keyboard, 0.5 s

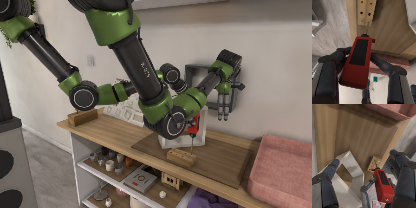R 291 286 809, 4 100 3, -19 3 -98, 119, tips 0 -69 145, 12 67 146, -12 67 146. L 172 325 784, 34 88 -33, 55 10 83, 35, tips 0 19 141, 12 -33 148, -12 -32 148. Base. Camera 1314, 0 30 95, 100 -1 0

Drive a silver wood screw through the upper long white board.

R> x1 L> r20 x15
